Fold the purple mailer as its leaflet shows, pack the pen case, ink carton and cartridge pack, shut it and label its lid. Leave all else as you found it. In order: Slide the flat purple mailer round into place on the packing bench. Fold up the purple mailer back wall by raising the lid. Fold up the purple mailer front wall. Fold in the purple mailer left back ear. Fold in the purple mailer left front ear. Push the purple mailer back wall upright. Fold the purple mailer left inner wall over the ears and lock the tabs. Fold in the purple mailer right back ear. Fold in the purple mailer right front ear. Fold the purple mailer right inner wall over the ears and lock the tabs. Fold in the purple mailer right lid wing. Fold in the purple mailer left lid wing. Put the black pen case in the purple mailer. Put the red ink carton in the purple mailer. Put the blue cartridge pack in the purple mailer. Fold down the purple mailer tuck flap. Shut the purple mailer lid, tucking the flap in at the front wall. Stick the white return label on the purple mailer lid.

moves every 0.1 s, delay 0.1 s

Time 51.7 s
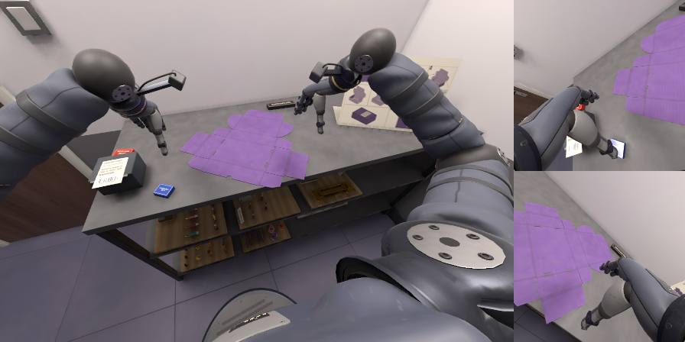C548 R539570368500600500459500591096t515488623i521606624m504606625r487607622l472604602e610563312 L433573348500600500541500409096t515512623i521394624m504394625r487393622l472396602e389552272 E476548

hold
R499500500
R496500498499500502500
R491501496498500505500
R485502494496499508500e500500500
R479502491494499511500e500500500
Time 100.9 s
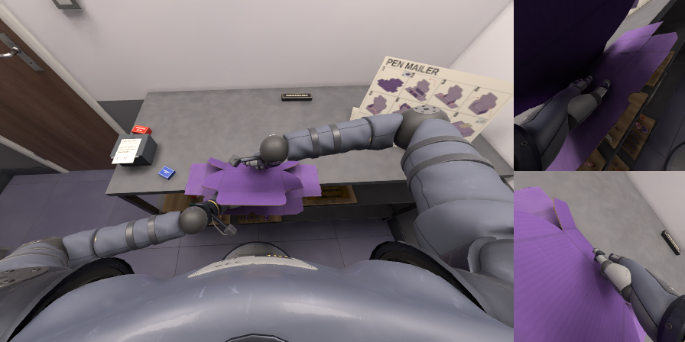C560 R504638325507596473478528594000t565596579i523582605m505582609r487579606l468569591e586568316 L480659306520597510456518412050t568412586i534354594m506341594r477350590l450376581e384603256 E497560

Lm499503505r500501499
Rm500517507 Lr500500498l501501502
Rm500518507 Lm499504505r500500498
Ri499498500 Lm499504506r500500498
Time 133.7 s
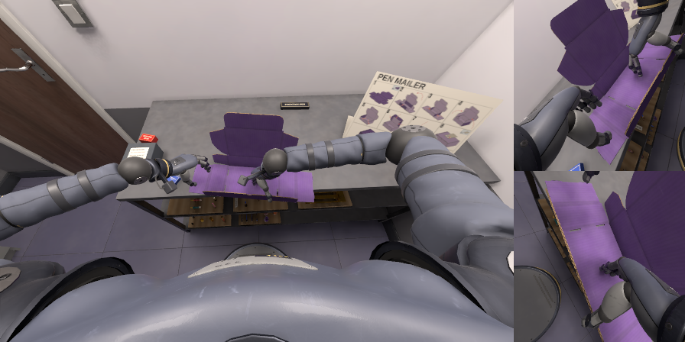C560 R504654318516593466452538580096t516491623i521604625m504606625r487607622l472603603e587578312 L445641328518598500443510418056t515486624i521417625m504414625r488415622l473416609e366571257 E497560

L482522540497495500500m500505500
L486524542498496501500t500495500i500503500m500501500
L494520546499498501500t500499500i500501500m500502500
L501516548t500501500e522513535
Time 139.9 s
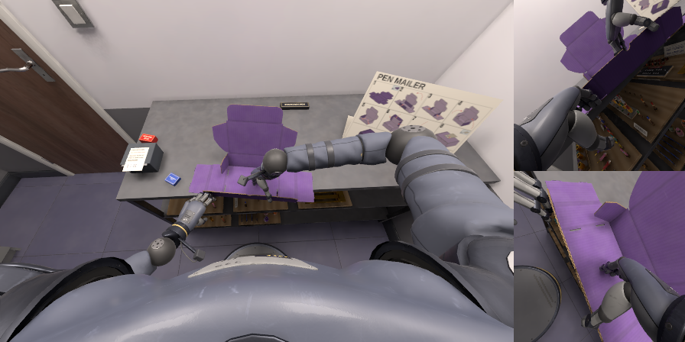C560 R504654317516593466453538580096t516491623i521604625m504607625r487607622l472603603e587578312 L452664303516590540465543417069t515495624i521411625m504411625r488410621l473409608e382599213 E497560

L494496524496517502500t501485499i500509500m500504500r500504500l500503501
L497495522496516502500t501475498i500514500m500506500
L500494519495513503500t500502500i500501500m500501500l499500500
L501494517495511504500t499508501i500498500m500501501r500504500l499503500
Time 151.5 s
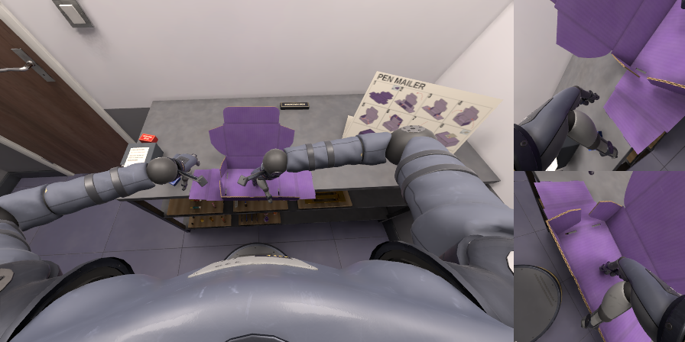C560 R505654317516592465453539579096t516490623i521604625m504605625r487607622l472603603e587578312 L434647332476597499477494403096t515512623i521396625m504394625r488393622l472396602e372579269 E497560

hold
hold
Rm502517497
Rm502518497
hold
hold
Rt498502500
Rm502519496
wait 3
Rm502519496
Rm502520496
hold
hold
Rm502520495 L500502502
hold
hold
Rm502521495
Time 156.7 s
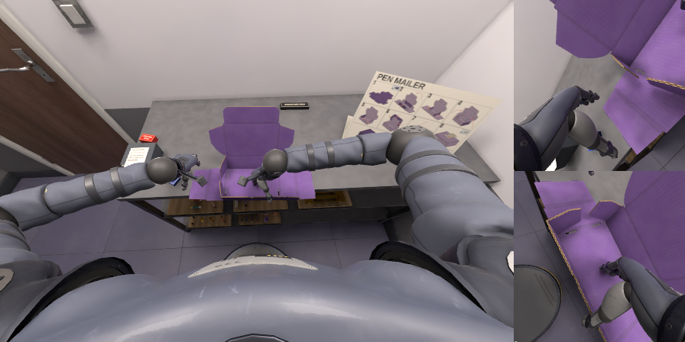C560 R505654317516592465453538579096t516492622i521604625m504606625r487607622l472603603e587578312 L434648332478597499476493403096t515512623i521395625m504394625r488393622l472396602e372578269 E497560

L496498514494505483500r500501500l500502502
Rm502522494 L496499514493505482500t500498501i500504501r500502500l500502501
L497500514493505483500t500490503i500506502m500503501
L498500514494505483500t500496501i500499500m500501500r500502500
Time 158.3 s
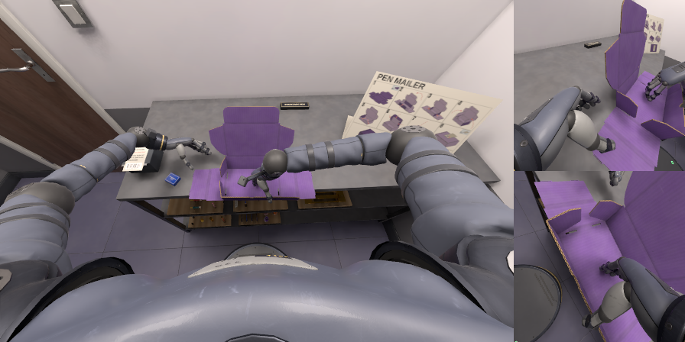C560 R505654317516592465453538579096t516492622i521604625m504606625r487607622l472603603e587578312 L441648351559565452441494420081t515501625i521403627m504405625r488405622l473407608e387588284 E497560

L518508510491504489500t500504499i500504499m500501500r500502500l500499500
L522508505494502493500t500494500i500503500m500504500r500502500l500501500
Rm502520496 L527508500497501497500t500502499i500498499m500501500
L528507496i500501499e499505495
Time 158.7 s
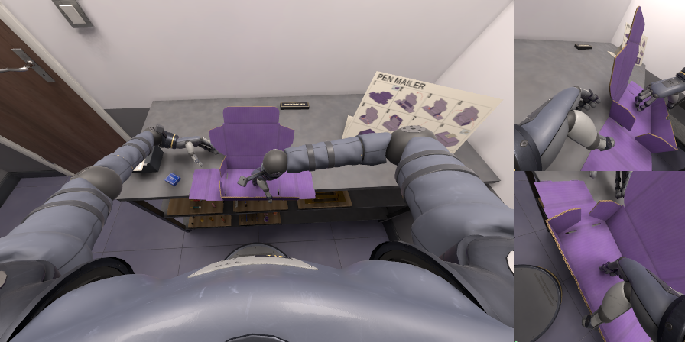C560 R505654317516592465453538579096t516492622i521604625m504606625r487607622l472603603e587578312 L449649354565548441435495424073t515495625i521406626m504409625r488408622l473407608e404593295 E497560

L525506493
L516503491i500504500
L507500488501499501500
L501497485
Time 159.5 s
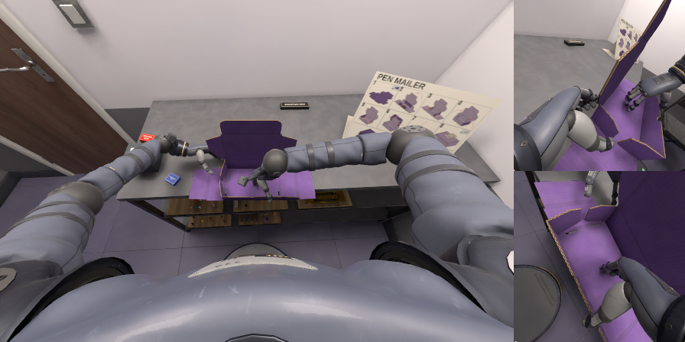C560 R505654317516592465453538580096t515492622i521604625m504606625r487607622l472603603e587578312 L461649344564550442435494424073t515497624i521409626m504410625r488409622l473411609e394595285 E497560

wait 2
Li500501500
hold
Rm502521495
L499502504
L499502508i500501500
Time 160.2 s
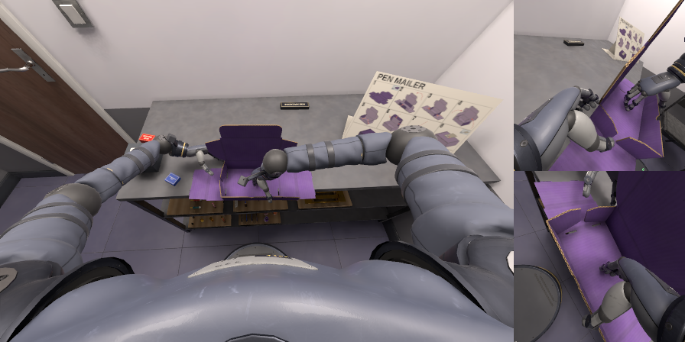C560 R505654317516592465453538579096t516492622i521604625m504606625r487607622l472603603e587578312 L461649343564550442435494424073t515497624i521409625m504410625r488409622l473411609e393595285 E497560

L500503511
L500504511
L491503510501500501500
L474499508504499503500i500499500
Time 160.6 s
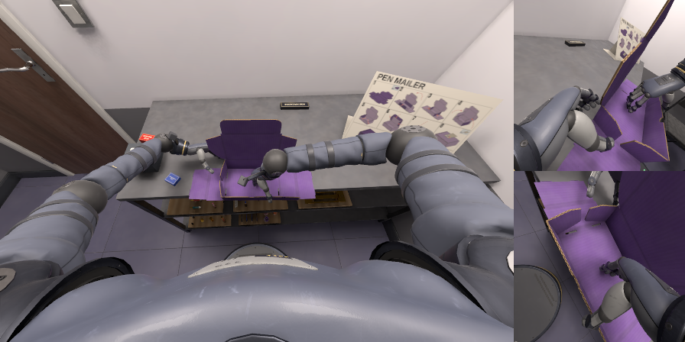C560 R505654317516592465453538579096t516492622i521604625m504606625r487607622l472603603e587578312 L461650346564550442435494424073t515497624i521410625m504410625r488409622l473411609e396595287 E497560

L464497504506498505500e479487491
L464497499506497506500
L471497496507496508500
L481498493509495510500
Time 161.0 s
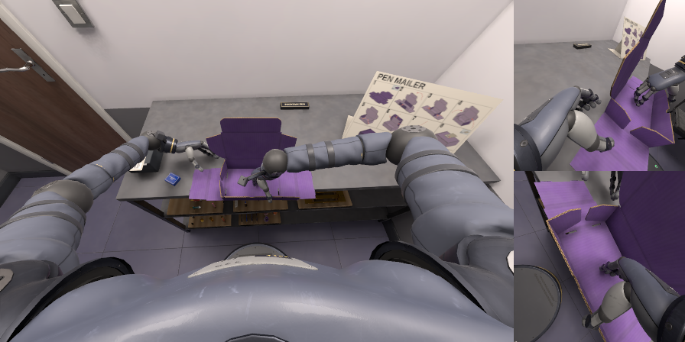C560 R505654317516592465453538579096t515492622i521604625m504606625r487607622l472603603e587578312 L448649347562559448437496422073t515497624i521409625m504410625r488409622l473411609e389591284 E497560

L487499489510495511500
Rm503522494 L489499486511495511500
L490499486511495512500
L490499486511495512500
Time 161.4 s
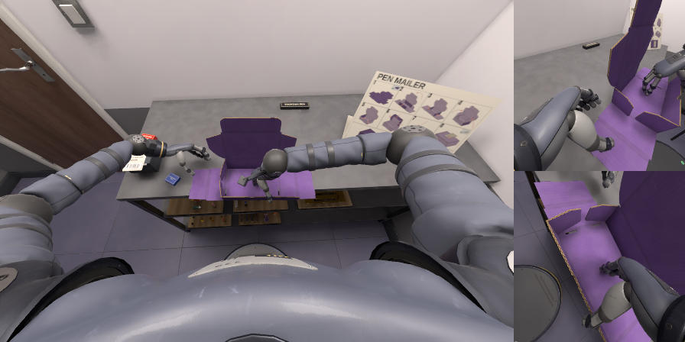C560 R505654317516592465453538579096t515492622i521604625m504606625r487607622l472603603e587578312 L441648343554575462444499417073t515497624i521409625m504410625r488409622l473411609e377584273 E497560

L490500486510494511500
L490501486510494511500
L493500490508496509500
L497500497
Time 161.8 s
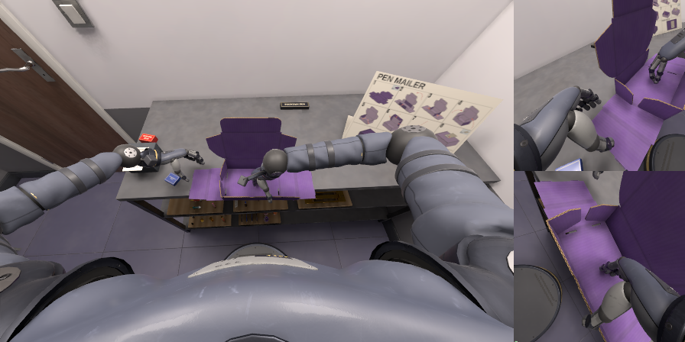C560 R505654317516592465453538579096t515492622i521604625m504606625r487607622l472603603e587578312 L436648337542589480451504413073t515497624i521409625m504409625r488409622l473411609e368576262 E497560

hold
hold
L500502502
L500502501500500500500
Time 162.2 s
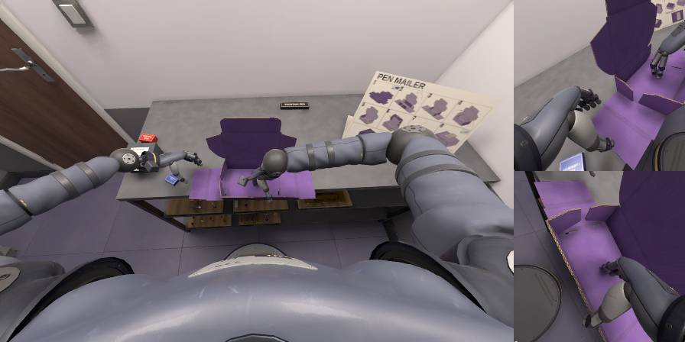C560 R505654317516592465453538579096t515492622i521604625m504606625r487607622l472603603e587578312 L435648335539591484452505412073t515497624i521409625m504409625r488409622l473411609e367574260 E497560

hold
Rm502521495 L499501502
hold
hold
hold
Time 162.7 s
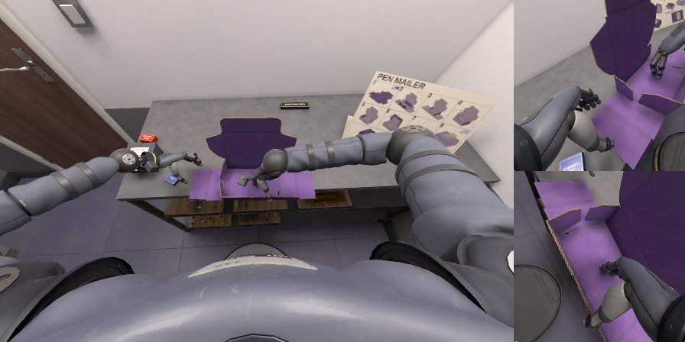C560 R505654317516592465453538579096t516492622i521604625m504606625r487607622l472603603e587578312 L435648335539591484452505412073t515497624i521409625m504409625r488409622l473411609e367574260 E497560

hold
hold
hold
hold
hold
hold
hold
hold
Rt499501500
hold
hold
Rm502520495
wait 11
Rm503520496
hold
hold
Rt499502501i501500500m502518496r500499500l499501500 L502503494502498503500t500499500i500501500r500501500l499497499
Ri501500500 L504504486504497506500
Ri500501500r500499500 L505503482506496507500
Rt499504501i499500500m502516496r500498500l500499500 L506502481506496507500i500501500m500501500r500501500
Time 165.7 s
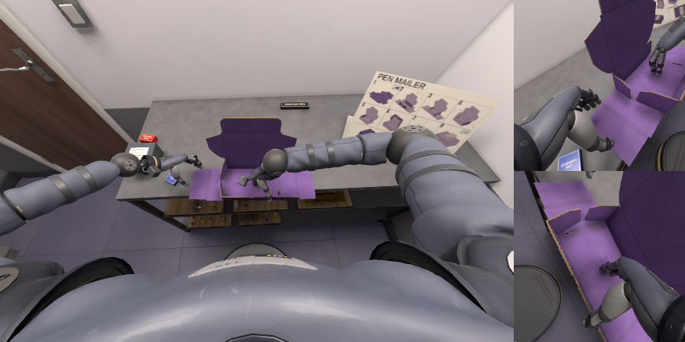C560 R505654317516592465453538580096t516491623i521603625m504606625r487606622l472603603e587578312 L436648332535593488454506411072t515497624i521410625m504409625r488409622l473410609e366572258 E497560

L507503481505496507500
Ri500499500m502515497 L507503482506496507500
L506503482506496507500t500498500i500501500m500501500r500501500l499499500e500512478
Rm502514498 L507504479507495508500m500501500
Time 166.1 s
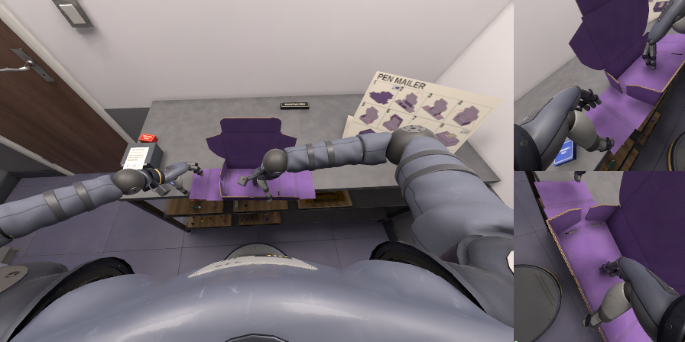C560 R505654317516592465453539579096t516491623i521603625m504606625r488604622l472602603e587578312 L438649323525597499459509409071t515496624i521410625m504410625r488410622l473410609e364571252 E497560

L508505474508494510500l500499500
Rm502513498 L508506472509493511500t500501500i500499500m500499500r500499500l500498499
L506511472510490509500
L503516474510488505500t500505500i500496500m500496500r500496500l500495498
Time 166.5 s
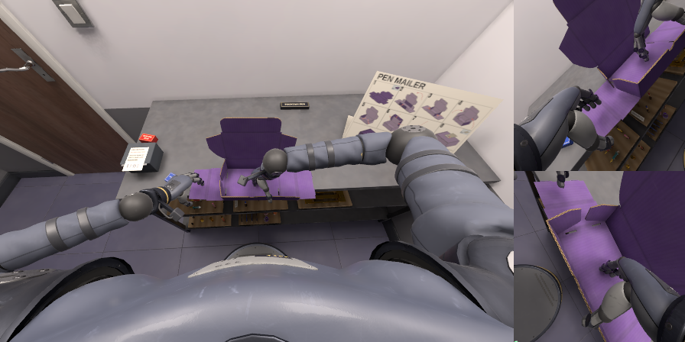C560 R505654317516592465453539579096t516491623i521603625m504606625r488604622l472602603e587578312 L441651312511599512465515407069t515495624i521411625m504411625r488410622l473410609e365577241 E497560

Rm502512499 L500522475510486501500i500496500
L498526476510485500500t500506500i500494500m500494500r500494500l499493497
Rt498504501m502511499 L497527477509484499500t500505500m500495500l499495498
L497526481510486499500t500505500i500495500m500495500r500494500l499494497
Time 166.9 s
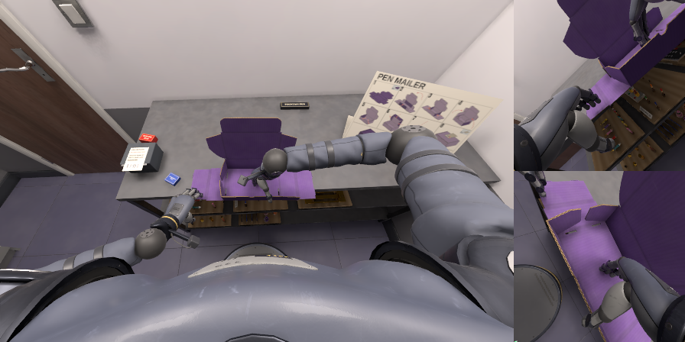C560 R505654317516592465453539579096t516491623i521603625m504605625r488604622l472602603e587578312 L441659301504596528484528405079t515500624i521406625m504406625r488406622l473407608e371588228 E497560

L498526487512489499500t500505500i500496500m500496500r500495500l499494497e522522475
Rm502511499 L499526493515493500500t500505500i500495500m500494500r500494500l499494497
L500525498517496500500t500504500i500496500
Rm502510499 L500525501517498500500t500505499i500495499m500494500r500495500l499494497
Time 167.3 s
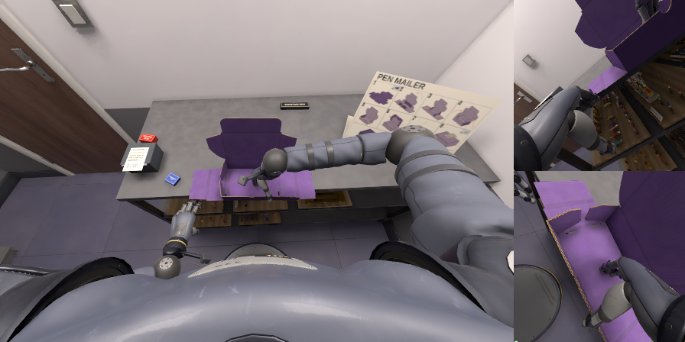C560 R505654317516592464453539579096t515491623i521603625m504605625r488604622l472602603e587578312 L440670295499589546501546411093t515507624i521399625m504400626r488399622l472402606e380598216 E497560

L500524504517499501500r500496500l500495497
L501518511514499501500
L501510522507500500500l500498499
Rm501509499 L500504525
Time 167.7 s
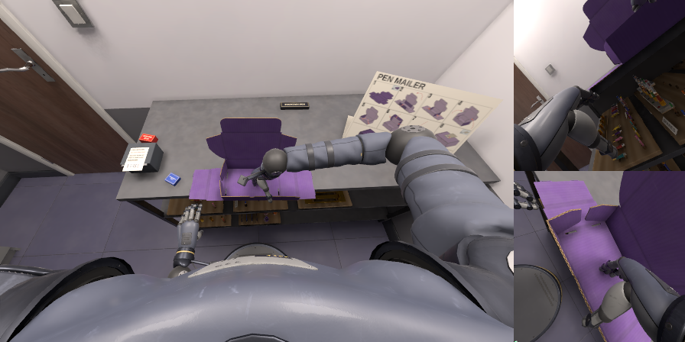C560 R505654317516592465453539579096t515491623i521603625m504605625r488604622l472602603e587578312 L440679297497575566503566425096t515512623i521394624m504394626r488393622l472397603e390608214 E497560

L500501515
Rm501509500 L500500505
hold
hold
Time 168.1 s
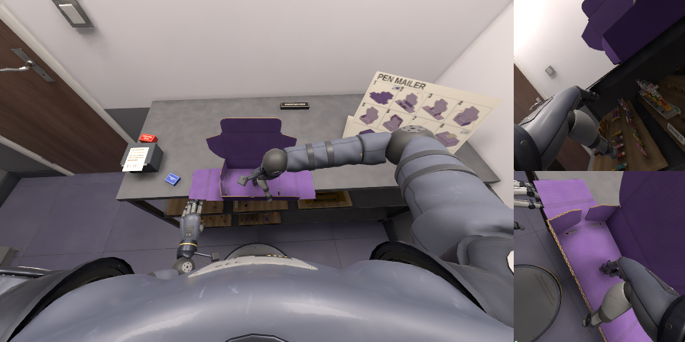C560 R505654317516592464453539579096t515491623i521603625m504604625r488604622l472602603e587578312 L440680303498574567503567426096t515512623i521394624m504394626r488393622l472396602e392610217 E497560

Rm501509500
Rm501508500
Lm500499499
Rt499504501 L500500501
L500491501
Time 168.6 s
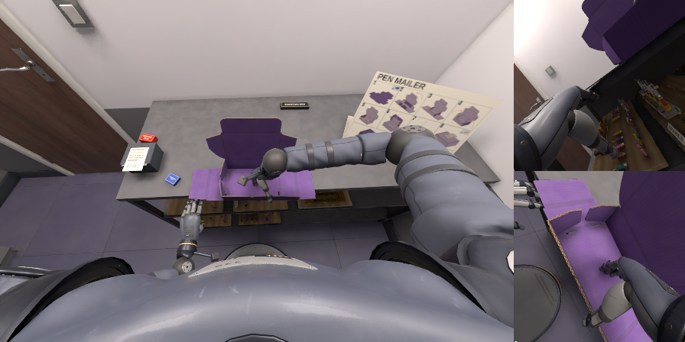C560 R505654317516592465453539579096t515491623i521603625m504604625r488604622l472602603e587578312 L440680303497574567503567426096t515512623i521394624m504394625r488393622l472396602e392610217 E497560

L500479502t500499501i500501501m500501500r500501500l500501501
Rt500504500 L497472502499500500500
L494470504497500500500t500497501i500503501m500502500r500503500l500502501
L492469505495501500500
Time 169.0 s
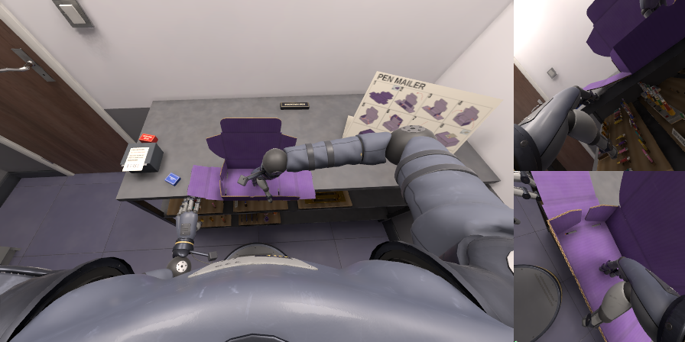C560 R504654317516592465453539579096t515492623i521603625m504604625r488604622l472602603e587578312 L439670303497575566503566425096t515512623i521397625m504396625r488394622l472397603e388606216 E497560

Rm501508500 L493468506494502500500t500496501i500502500m500502500r500502500
L501469507493504500500t500494502r500503500l500502501
Rt499502501m501508500 L510470509491507500500t500486503i500504501m500503500r500505500l500503502e482482513
L515471509490508500500t500475503i500508502m500506501e484485518
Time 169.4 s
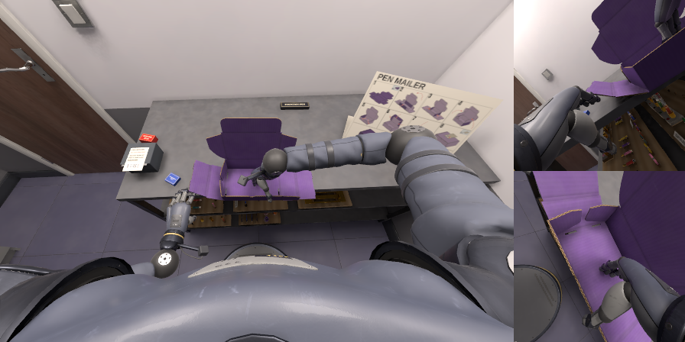C560 R505654317516592465453539579096t515493623i521603625m504604625r488604622l472602603e587578312 L439657305500581558499558419089t515505625i521403627m504399625r488398622l472399604e379597216 E497560

L516471510490508501500t501472501i500509501m500508500r500504500l500503502e486487519
Rm502508500 L515475511491510501500t501474499i500509501m500507500
L514479511491512501500t501484497i500505500m500505500r500503500l500503501
Rm501507500 L512485511492514502500t499517498i501496497m500511500r500514500l500508503
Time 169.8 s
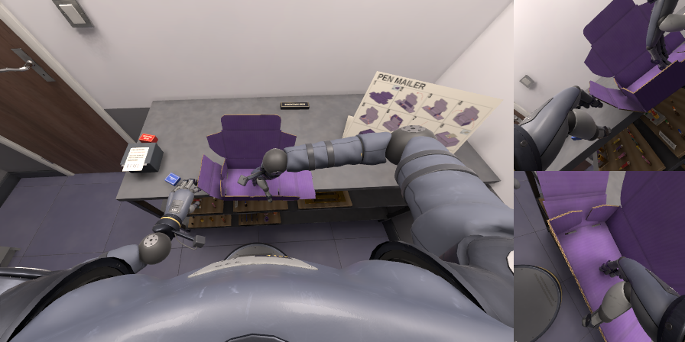C560 R505654317516592465453539579096t515492623i521603625m504604625r488604622l472602603e587578312 L446645308507589546486546412045t516473627i520420629m504408626r488403622l472402606e373591225 E497560

L510489513493516502500t499518498i501495495l500512503
L510492514492517502500t499523499i501487494m500498500r500501500l500503501
L510493514492518503500i501486494l501500500
L509494514493518502500t500508500i500487496m500493500l501497500
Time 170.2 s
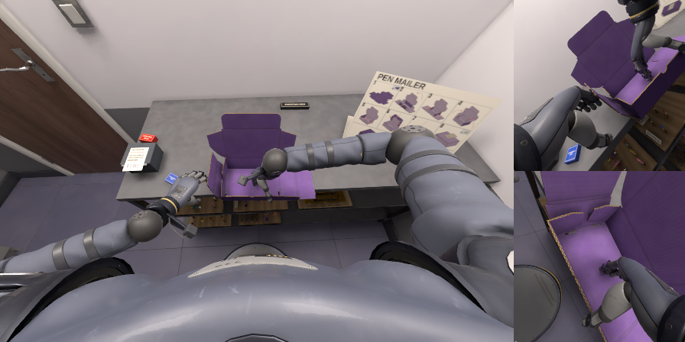C560 R505654317516592465453539579096t515491623i521603625m504604625r488604622l472602603e587578312 L451640313513593533464535414065t515493625i521412624m504413626r488412622l472411608e368584235 E497560

L509494513494517502500t500502500i500493498m500498500l500500501
L508497512496518502500i500498500l500499500
L506501512498519501500i500503502m500501499r500501500
L505502512498518501500i500505503l500499500
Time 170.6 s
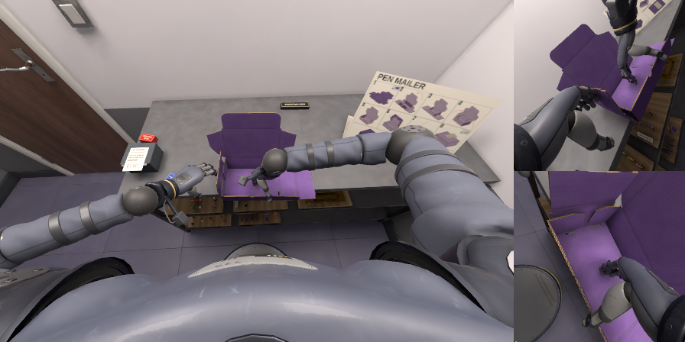C560 R505654317516592465453539579096t515491623i521603625m504604625r488604622l472602603e587578312 L454639317517596523440528425075t515497625i521404622m504409626r488408622l473409608e366578246 E497560

L506502512498518501500t500499500i500505503m500502500r500502500
L507502512498519501500t500497500i500506502m500501500
L506502512498518501500t501492500i500508501m500502500r500502500l500501500
L506503510499517501500t501485500i500509501m500504500e505479534
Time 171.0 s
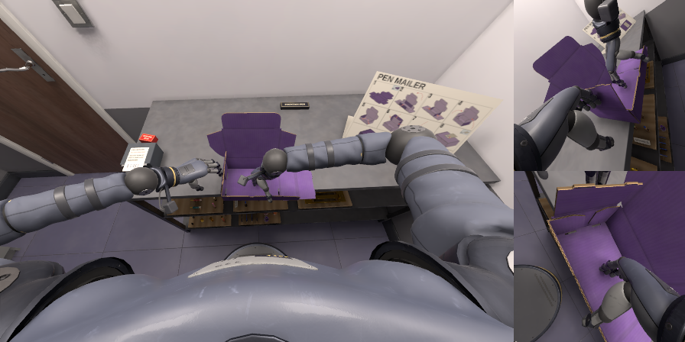C560 R505654317516592465453539579096t515491623i521603625m504604625r488604622l472602603e587578312 L457639322521597515421526444068t515495625i520413625m504411625r488410622l473408608e366572258 E497560

L506504508499516501500t500501500i501497500m500501500e506482530
Rt500503501m502507500 L505505507499516502500t499505500i501494500m500501500r500501500l499501501e507495521
L506506506499518502500i501491499
L508507505499519501500t500501499i501492500m500501500r500502500l500502501
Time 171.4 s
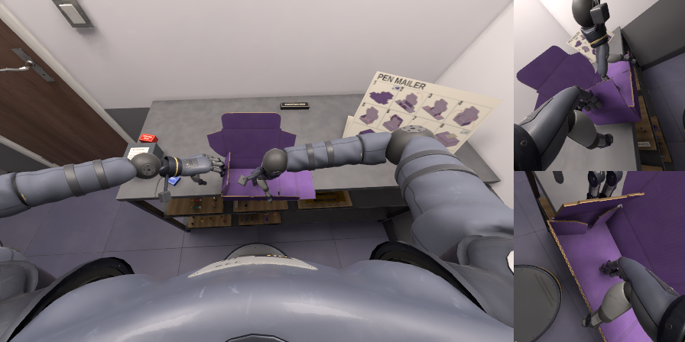C560 R505654317516592465453539579096t515491623i521603625m504604625r488604622l472602603e587578312 L459640325522597510410524464062t515492625i520419625m504413625r488412622l472410609e368566270 E497560

L510508505499519501500
L512510504499520501500i502492500
Rm502506500 L514512504499520500500i502492500l500499500
L510512504499516499500i502492500
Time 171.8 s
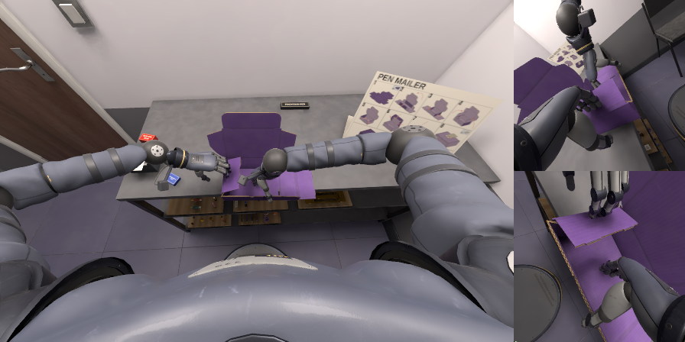C560 R505654317516592465453539579096t515490623i521603625m504604625r488604622l472602603e587578312 L463643327523597503403523491063t515492624i521416625m504414625r488413622l473411609e373571276 E497560

Rm501506500 L498509503499510500500
L487508501i500499500
Rt499505501 L482509500499501501500i499504500l499498499
L485510499i499505500m500503501
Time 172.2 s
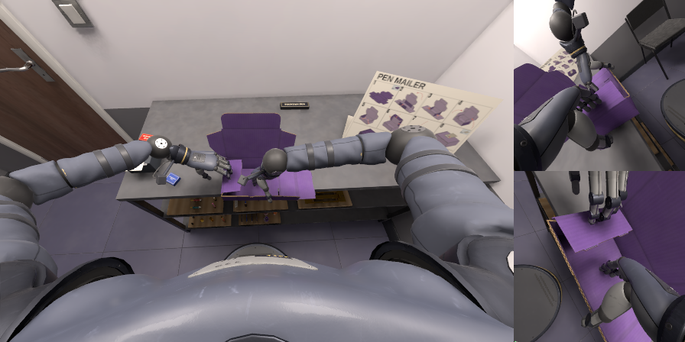C560 R504654317516592465453539579096t516491623i521603625m504604625r488604622l472602603e587578312 L461644328525597501403525503068t515492624i522409625m504409625r488413622l473411609e376575279 E497560

L494511499m500507501
Rt498503500 L501511500i499504500m500508501
Li499504500m500508501l499497499
Rm501505501 Lm500508501
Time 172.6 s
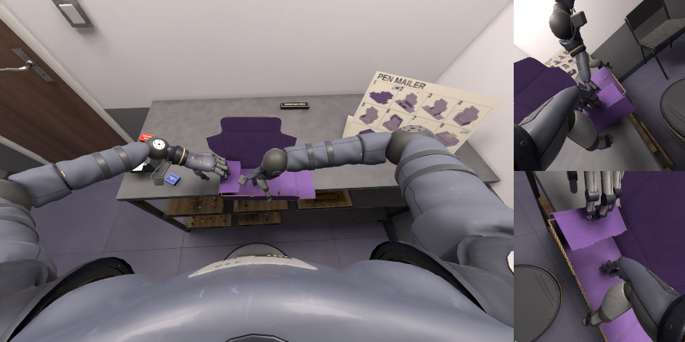C560 R504654317516592465453539579096t515493623i521603625m504604625r488604622l472602603e587578312 L460646328526597500403526503066t515492624i521413625m504410625r488413622l473413610e376576278 E497560

Lm500509501
Li500503501m500509501
Lm500510501
Lm500510500
L500508499i500502500m500510500
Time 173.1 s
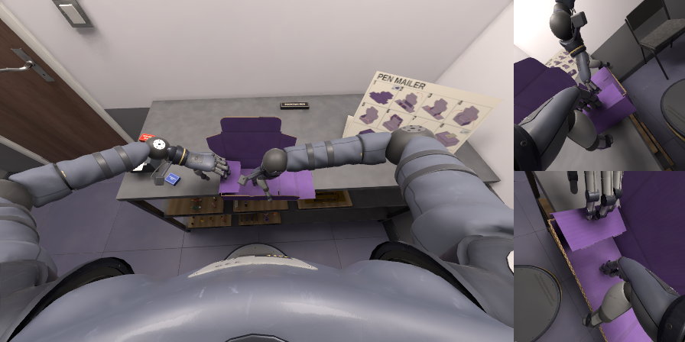C560 R504654317516592465453538579096t515493623i521603625m504604625r488604622l472602603e587578312 L460645328526597501404526503064t515492624i521415626m504411626r488413622l472412610e376576278 E497560

L506509500m500510500e504500506
L511509500499501502500t500497501i500499500m500503500r500502500l500501500e507502509
Rt500502500 L512508501499501500500t500499500i500499499m500504499l500502500e507505507
L509506501498502496500t500497500i500500499m500501499r500504500l500503499
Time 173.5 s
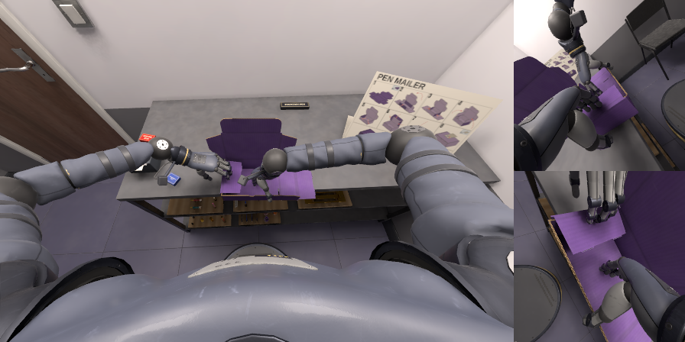C560 R505655317516592465453538579095t515493623i521603625m504603625r488604622l472602603e587578312 L463646328526597500404526504061t515492624i521416626m504415626r488414622l473413610e377576280 E497560

L506505502498503492500t500488499i500506500m500502500
Rm500506500 L504504503499504491500t501478497i500511499m500505500r499505500l499502499
L504504503499504493500t502468493i500518498m500509499
L507505503499503499500t502478495m500510499r500504500l500504500
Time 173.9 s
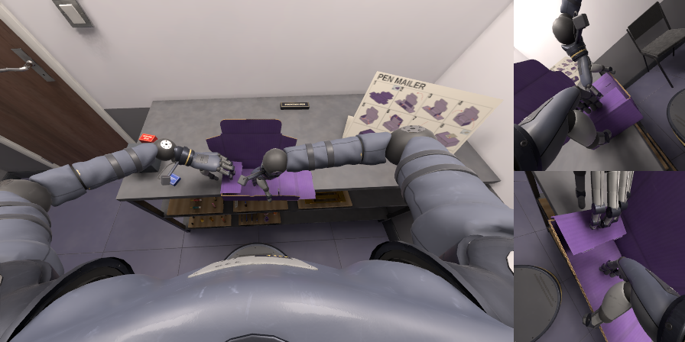C560 R504655317516592465453538579094t515494623i521603625m504603625r488604622l472602603e587578312 L467647329536593498407536507044t515479623i521421625m504419624r488418622l473417609e380581280 E497560

L509508501500501509500t499515503i500499501m500500501l500503500
Rm501506501 L511510500501500514500i500498501m500499502r500504500l500504500
Rt500497501 L509513500501500513500t497518502l500502500
Rt500496501 L504514500501500511500t499497500i500502500r500507500l500506500
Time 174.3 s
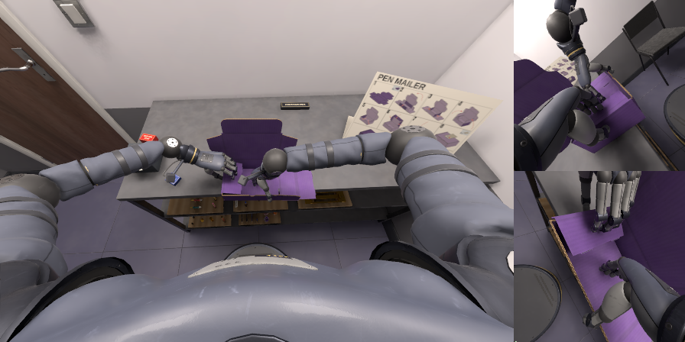C560 R505655317516592465453539579094t515494623i521603625m503603625r488604622l472602603e587578312 L470648329529596498405529510040t516479624i521425625m504424625r488422622l473421609e383580284 E497560

Rm501507501 L500514499500500510500t501488499i500505500m500502500l500506500e505493511
L498513499500500508500t501487498
L498513499500500507500t501492499i500504499
Rt500503501 L499513499500500506500t500495499i500504499m500502499r500501500l500501500
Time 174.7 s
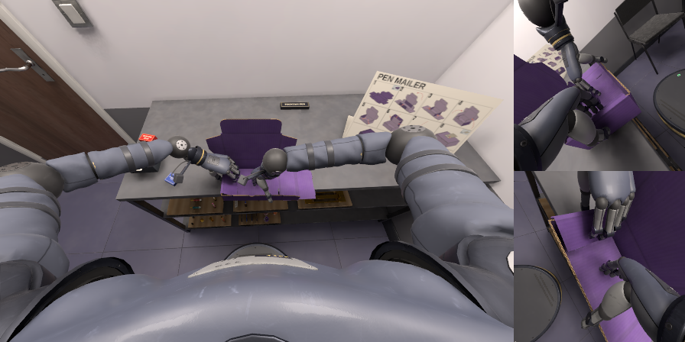C560 R505654317516592465453539579096t515488623i521603625m504603626r488604622l472602603e587578312 L470653329515599499402515510036t515477624i521426626m504425625r488429622l473427609e385577288 E497560

L499511500501500506500t500495499i500505499
Rm500507499 L498508500501500505500t500494499
Rt500504501 L497504500500500501500t500493499i500505499m500501500r500501500l500501500
Rt500505501 L497501500t500493499i500505499m500502500
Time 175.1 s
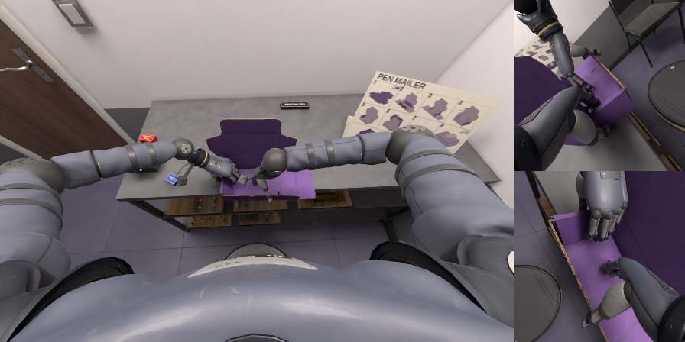C560 R504654317516592465452539579096t515488623i521603625m504603626r488604622l472602603e587578312 L468657329507600500401507510030t515473623i521429625m504427624r488430622l473428609e386577290 E497560

Rm500507500 L497501500499500498500t500493499i500506499m500502500r500502500l500502500
Rt501505501 L498500500499500498500t500493499i500507499m500503500
L498499500499500498500t501492499i499508499m500503500r500502500l500502500
Rt501505501 L498499501500500498500t502491498i499509499m500503500r500502500l500502500
